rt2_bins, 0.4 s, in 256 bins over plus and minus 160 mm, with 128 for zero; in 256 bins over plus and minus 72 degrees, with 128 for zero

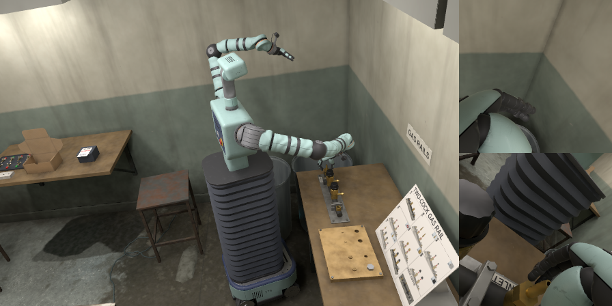R 448 -129 57, 0 1 -100, -84 54 1, 36, tips 12 15 105, 17 63 105, 4 63 105. L 428 238 597, 65 -54 -53, -41 -84 36, 81, tips 13 10 103, 18 -89 104, 3 -89 105. Base. Camera -292 -1665 1287, 12 84 -53, 96 -24 -16

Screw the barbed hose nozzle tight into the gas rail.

0 128 127 128 128 128 211 143 128 128 128 128 128 128 128 128 128 128 128 128 128 128 128 0 128 128 128 128 128 128 128 128 128 128 128 128
